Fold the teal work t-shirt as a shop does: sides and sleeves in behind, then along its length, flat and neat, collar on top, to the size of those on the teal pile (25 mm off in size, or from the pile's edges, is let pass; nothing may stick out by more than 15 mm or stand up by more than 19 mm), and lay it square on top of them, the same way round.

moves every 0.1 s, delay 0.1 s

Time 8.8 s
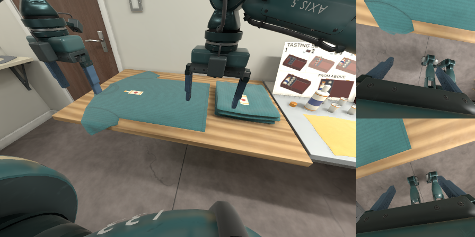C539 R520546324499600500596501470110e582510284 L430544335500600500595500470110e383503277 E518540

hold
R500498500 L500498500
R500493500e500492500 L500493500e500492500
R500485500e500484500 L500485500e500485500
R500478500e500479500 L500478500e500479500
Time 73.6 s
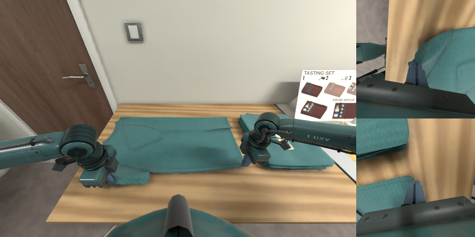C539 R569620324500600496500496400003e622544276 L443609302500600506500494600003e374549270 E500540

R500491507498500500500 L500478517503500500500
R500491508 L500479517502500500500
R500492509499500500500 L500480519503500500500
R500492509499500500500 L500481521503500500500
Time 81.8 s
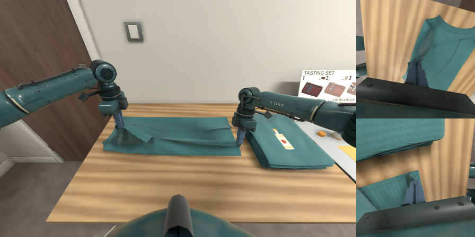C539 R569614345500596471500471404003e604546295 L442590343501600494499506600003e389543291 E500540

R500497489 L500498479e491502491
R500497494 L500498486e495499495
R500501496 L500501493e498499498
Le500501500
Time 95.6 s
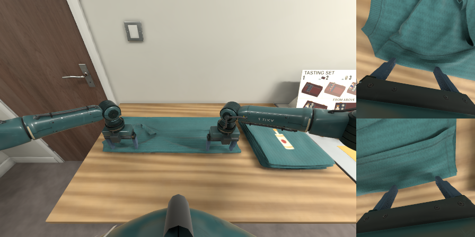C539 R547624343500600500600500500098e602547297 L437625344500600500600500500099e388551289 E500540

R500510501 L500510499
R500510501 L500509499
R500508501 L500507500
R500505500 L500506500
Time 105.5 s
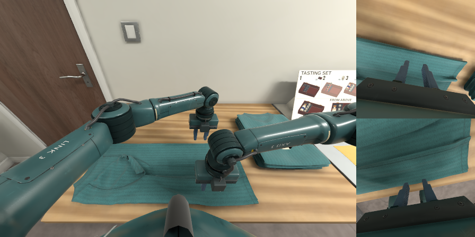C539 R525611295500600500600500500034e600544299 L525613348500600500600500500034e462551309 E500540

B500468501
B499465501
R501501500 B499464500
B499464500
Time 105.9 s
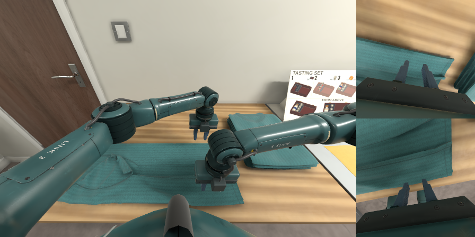C539 R525611295500600500600500500034e599544299 L525613348500600500600500500034e461551309 E500540

B500465500
B500467501
B500470501
B500473500
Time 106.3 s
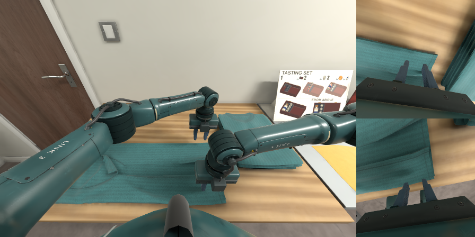C539 R525612295500600500600500500034e599544299 L525613348500600500600500500034e461551309 E500540

B500478500
B499484500
B499490500
hold
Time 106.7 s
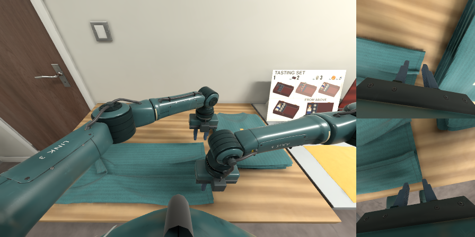C539 R525612295500600500600500500034e599544299 L525613348500600500600500500034e461551309 E500540

L500500500
hold
hold
hold
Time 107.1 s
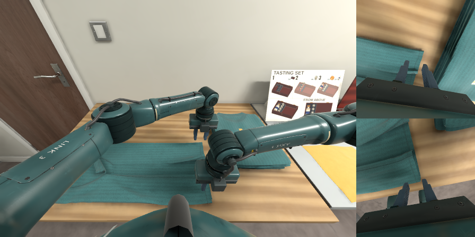C539 R525612295500600500600500500034e599544299 L525613348500600500600500500034e461551309 E500540

R499503500 L500503500
R497507501500500500503 L499507500500500500503
R496512502 L498512500
R495515502 L498515500
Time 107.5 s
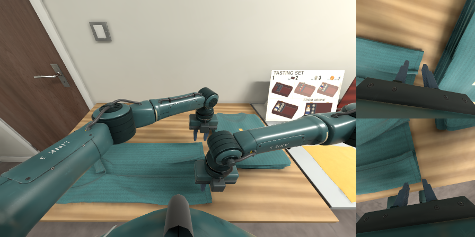C539 R524613295500600500600500500037e598545300 L525614348500600500600500500037e461552309 E500540

R495516501 L498517500
R496516501 L499517500500500500503
R498516501 L499517500
R498517501500500500503 L499517500
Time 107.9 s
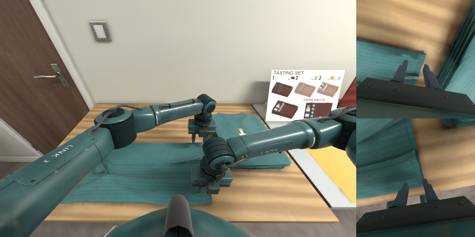C539 R522621296500600500600500500037e596550301 L524622348500600500600500501040e461557308 E500540

R499517501 L500517500
R500516500 L500516500
R500513500 L500513500
R500509500 L500509500
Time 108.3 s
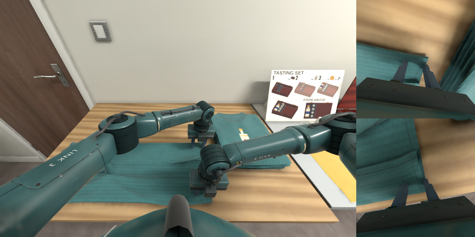C539 R522627296500600500600500500040e595553301 L524629348500600500600500500040e462560307 E500540

R500505499 L500505500
hold
hold
R500503500
R500503500500500500496 L499503500500500500496
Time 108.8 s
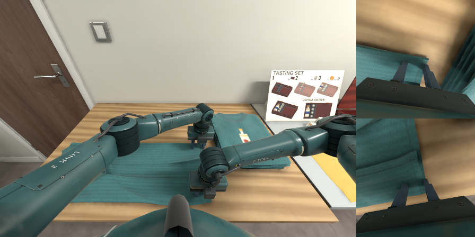C539 R522629297500600500600500500040e595554301 L524630348500600500600500500040e463561306 E500540

R499503500 L498503500
R498503500500500500492 L497503500499500500496
R498503500 L496503500
R498503500499500500495 L496503500500500501495
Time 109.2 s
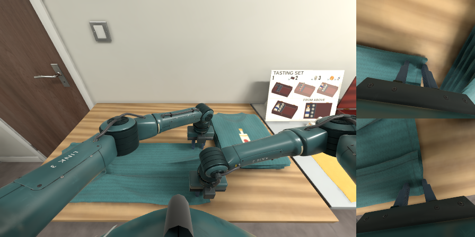C539 R522629297500600501600500500033e594555301 L524630348501600500600499500032e462561307 E500540

R497503500 L496503500500500501500
R497503500500500500496 L497503500500500501496
R497503500 L496503500
R498503500500500500495 L496503500499500500495
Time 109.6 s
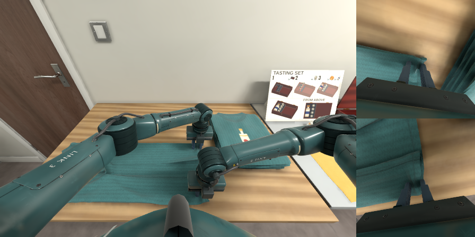C539 R521629297500600500600500500025e593555302 L523630348500600500600500500024e461561307 E500540

R498503500 L496503500
R498503500499500500496 L496503500500500500496
R497503500 L496503500500500501500
R497503500500500500492 L496503501500500501492
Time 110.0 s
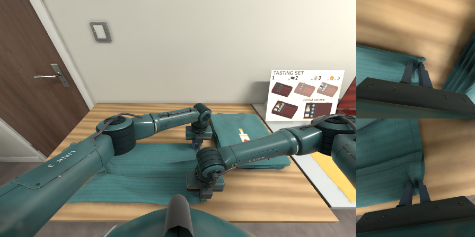C539 R519629297500600500600500500017e592555302 L522630348501600500600499500016e459561307 E500540

R496503499500500500492 L495503501500500501492
R497503499 L495503500
L496503500499500500495
hold
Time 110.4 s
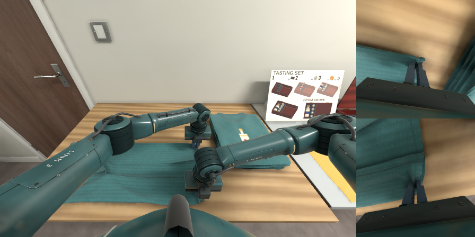C539 R518629297500600500600500500008e591555303 L520630348500600501600500500003e458561308 E500540

hold
hold
R499500500 L497500501
R498496500 L496496501
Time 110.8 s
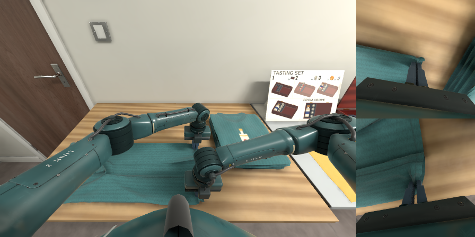C539 R518629297500600500600499500008e591555303 L520630348501600500600499500002e458561308 E500540

R497491500500500501495 L496491500e494492503
R496486500 L496486500
R495485500500500500500 L494485500
R493486500 L493486500
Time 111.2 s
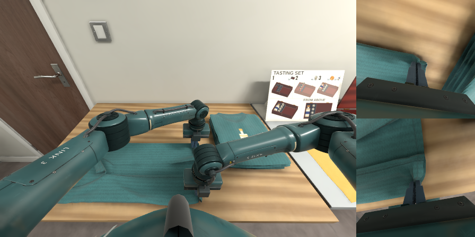C539 R517624296500600500600500500004e590554303 L519626348500600500600500500002e456558308 E500540

R492487501 L491487500
R491487500 L491487500
R490488500 L490488500
R489488500 L489488499
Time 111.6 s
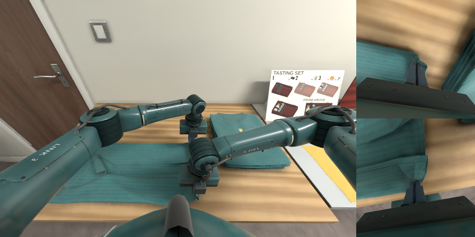C539 R513618296500600500600500500004e586551305 L514620348500600500600500500002e450555310 E500540

R487489500 L487489500
R486490500 L487490500
R489493500 L489492500
R492495500 L492495500
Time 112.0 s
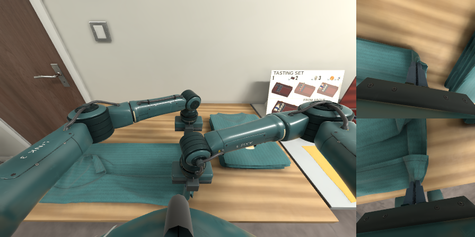C539 R508614296500600500600500500004e582549307 L510616348500600500600500500002e445554311 E500540

L496498500
hold
hold
hold
hold
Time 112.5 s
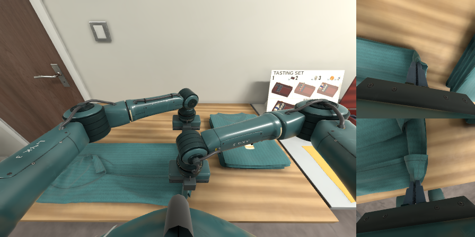C539 R506613296500600500600500500004e580549308 L508615348500600500600500500002e443553311 E500540

hold
R497497500 L497497500
R493494500 L494494500
R489490500 L489489500
R486487500 L486486500
R484485501 L484485500e484489501
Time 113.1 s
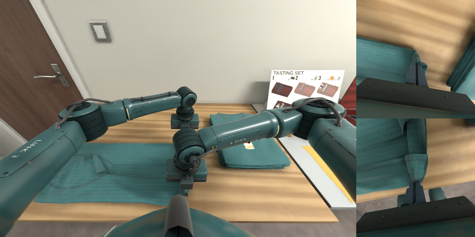C539 R504611296500600500600500500004e578548309 L505612348500600500600500500002e440552311 E500540

R484485500 L484485499
R485485500 L484485500
R485485500 L485485500
R485485500 L485485500
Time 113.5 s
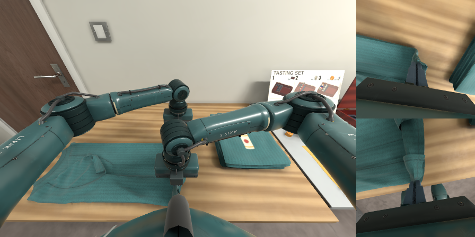C539 R497604296500600500600500500004e571544311 L499606348500600500600500500002e433548311 E500540

R484485501 L485485500
R484485500 L484485500
R484485500 L484485499
R485485500 L485485500
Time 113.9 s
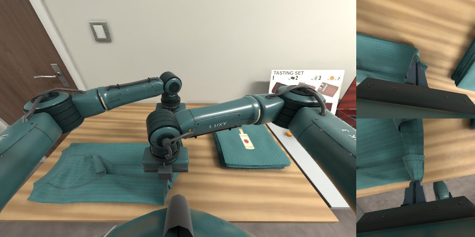C539 R490597296500600500600500500004e562540312 L491599348500600500600500500002e425545310 E500540

R485485501 L485485500
R485485500 L485485500
R485485500 L485485499
R488488500 L488488500
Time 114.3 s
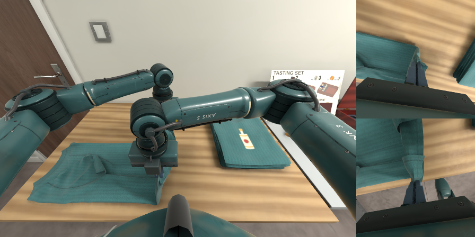C539 R484591296500600500600500500004e558538312 L486593348500600500600500500002e421542309 E500540

R491492500 L492492500
L496496500
hold
R500500500
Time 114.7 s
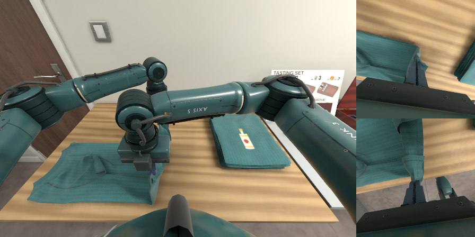C539 R480587296500600500600500500004e554536312 L482589348500600500600500500002e418541308 E500540

hold
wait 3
B500503500
B500507500
B500511500
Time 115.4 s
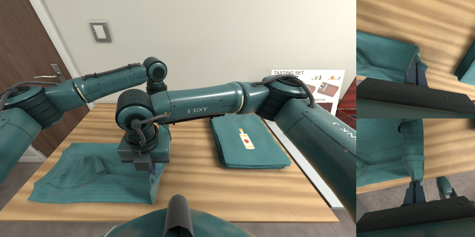C539 R480587296500600500600500500004e553536312 L482589348500600500600500500002e418541308 E500540

B500515500
B500519500
B500523500
B500527500
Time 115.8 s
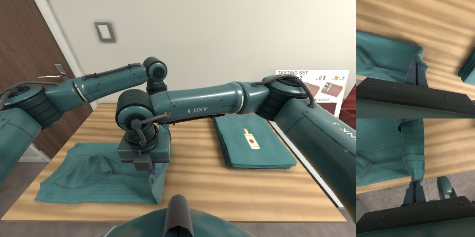C539 R480587296500600500600500500004e554536312 L482589348500600500600500500002e418541308 E500540

B500530500
B500533500
B500535500
B500537500
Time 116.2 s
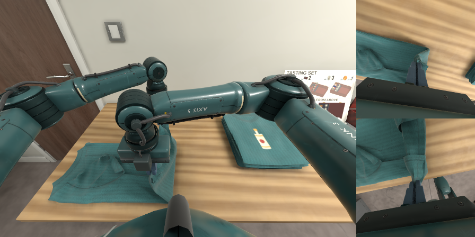C539 R480587296500600500600500500004e555536312 L482589348500600500600500500002e420541308 E500540

B500538500
B500538500
B500538500
B500538500
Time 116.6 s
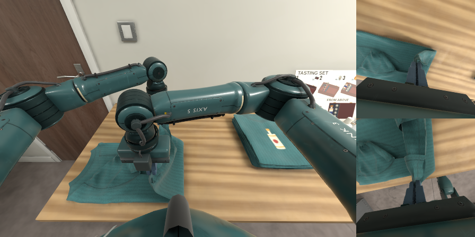C539 R480587296500600500600500500004e554536312 L482589348500600500600500500002e418541308 E500540

B500537500
B500535500
L500500500 B500533500
B500531500
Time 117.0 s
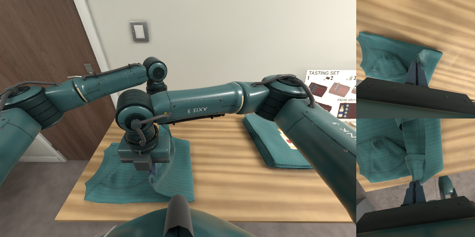C539 R480587296500600500600500500004e554536312 L482589348500600500600500500002e418541308 E500540

B500529501
B500525501
B500521500
B500517499
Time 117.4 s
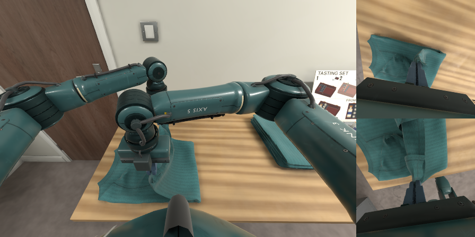C539 R480588296500600500600500500004e555536312 L482589348500600500600500500002e419541308 E500540

B500513500
B500508500
hold
hold
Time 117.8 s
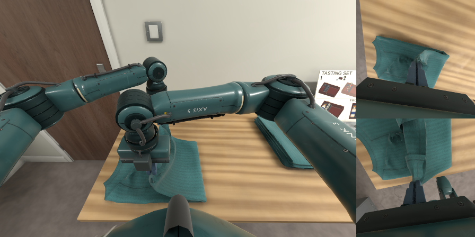C539 R480588296500600500600500500004e554536312 L482589348500600500600500500002e418541308 E500540

hold
hold
hold
hold
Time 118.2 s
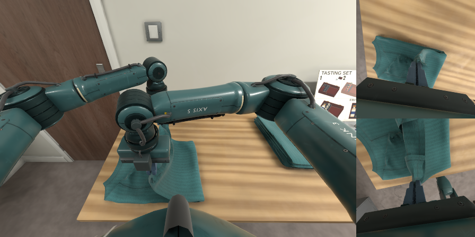C539 R480587296500600500600500500004e554536312 L482589348500600500600500500002e418541308 E500540

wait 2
R501500500 L501500500
R502500500 L503500500 B500502500
R504500500 L504500500 B500504500
R505500500 L504500500 B500505500
R506500500 L505500500 B500506500
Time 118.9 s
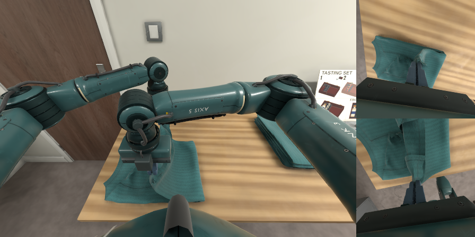C539 R481587296500600500600500500004e554536312 L483589348500600500600500500002e419541308 E500540

R507500499 L507500499 B500507500
R508500499 L508500499 B501508500
R509500499 L509500500 B501509500
R511500500 L511500500 B500510500
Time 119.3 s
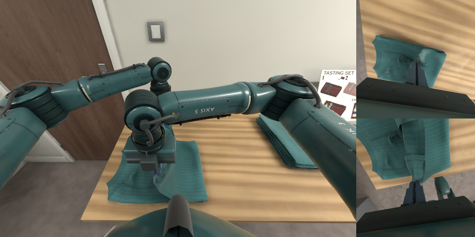C539 R484588296500600500600500500004e557536312 L485589347500600500600500500002e421541309 E500540

R511500500 L511500500 B500511499
R512500499 L512500499 B501512499
R513500500 L513500500 B501514500
R514500500 L514500500 B500514500
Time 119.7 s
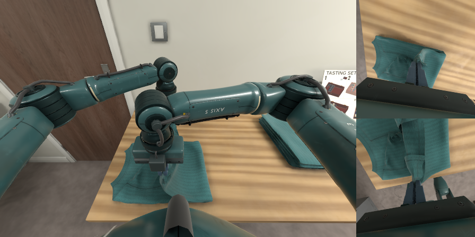C539 R489588296500600500600500500004e562536312 L490589347500600500600500500002e425541310 E500540

R514500499 L514500499 B500515500
R515500499 L515499499 B501515500
R516500499 L516500500 B501516500
R516500499 L516500500 B501516500
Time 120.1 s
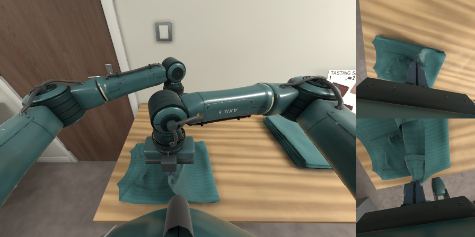C539 R496588296500600500600500500004e570536311 L497589347500600500600500500002e432541311 E500540

R517500499 L517500499 B500517499
R517500499 L517500499 B500517499
R517500499 L517500499 B501517500
R517500499 L517500500 B501517500
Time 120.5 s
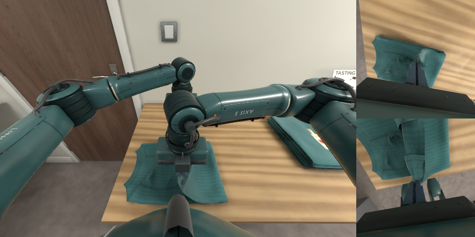C539 R503588295500600500600500500004e577537309 L504589347500600499600500500002e438541312 E500540

R517500500 L517500500 B501517500
R517499500 L517500499 B500517500
R516499499 L517499499e516495500 B500517500
R516500499 L516500499 B501517499
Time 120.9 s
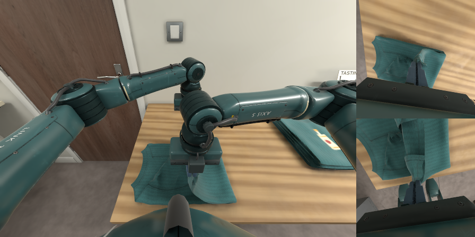C539 R509587295500600500600500500004e584537307 L511589346500600499600500500002e444541312 E500540

R516500499 L516500499 B501517499
R516500500 L516500500 B501516500
R515500499 L515499500 B500515500
R515500499 L515499500 B500515500
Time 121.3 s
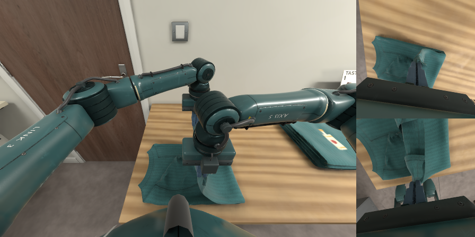C539 R517588295500600500600500500004e592538303 L519589346500600499600500500002e452540311 E500540

R514500500 L514500499 B501514500
R513500500 L513500499 B501513500
R512500500 L512500500 B501512500
R512500499 L512500499 B500512500
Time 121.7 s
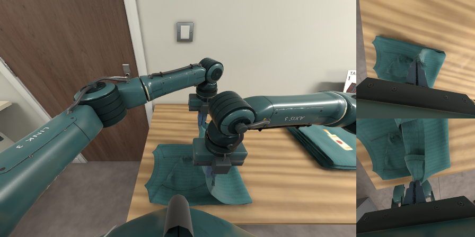C539 R523588295500600500600500500004e598538300 L524589346500600499600500500002e459539310 E500540

R510500499 L511500499 B500511500
R509500500 L509500500 B500510499
R508500500 L508500500 B500508499
R508500499 L507500500 B500507500
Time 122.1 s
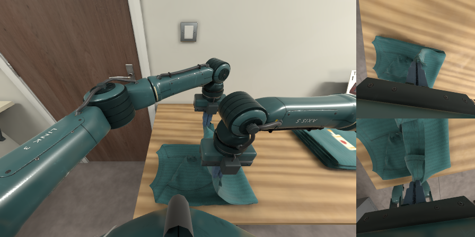C539 R527588295500600500600500500004e602538298 L528589346500600499600500500002e463539309 E500540

R506500499 L507500500 B501506500
R505500500 L505500500 B501505500
R503500500 L503500501 B500504500
R502500500 L502500500
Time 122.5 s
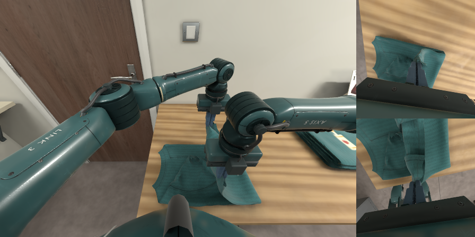C539 R529588294500600500600500500004e604538296 L531589346500600500600500500002e466539308 E500540

B500501500
R501500500 L501500500
hold
hold
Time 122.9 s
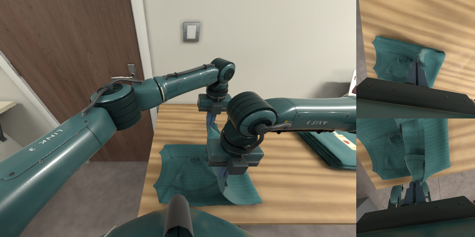C539 R530588294500600500600500500004e605538295 L531589346500600500600500500002e467539308 E500540

R497502500500500499500 L497502500500500499500
R494505500500500498500 L494505500500500498500
R490508500500500496500 L489509500500500496500
R487511500500500495500 L486511500500500495500
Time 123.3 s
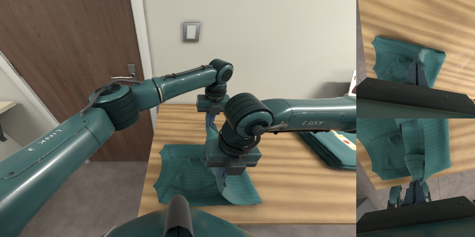C539 R528589294502600500600498500004e601539298 L530591346502600500600498500002e462541309 E500540

R486512500500500495500 L485512500500500495500
R486512501500500495500 L485512500500500495500
R486511501500500495500 L486512500500500495500
R485512500501500495500 L485512501499500495500
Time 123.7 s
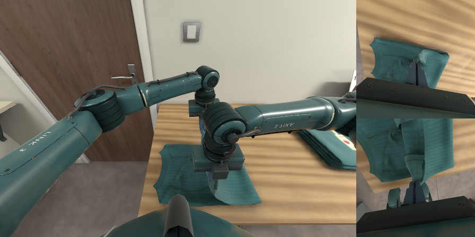C539 R523594294509600500600491500004e593540303 L524595346509600500600491500002e453545311 E500540

R485512500501500495500 L485512501499500495500
R486512500500500495500 L486511500500499495500
R486511500500500495500 L486512500500499495500
R486512500500499495500 L485512500500500495500
